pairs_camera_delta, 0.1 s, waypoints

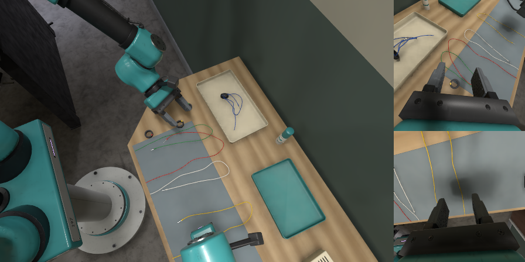R 35 283 537, 7 34 94, 41 85 -34, 50. L -54 -50 667, 65 69 33, -62 73 -29, 56. Camera 686, -1 -37 -93

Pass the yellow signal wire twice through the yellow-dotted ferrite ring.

R: position x=+0 y=+1 z=+2 rotation rx=-0.1 ry=+0.1 rz=-0.1 grip=-31 | L: position x=+0 y=+1 z=+2 rotation rx=+0.0 ry=+0.0 rz=-0.1 grip=-15
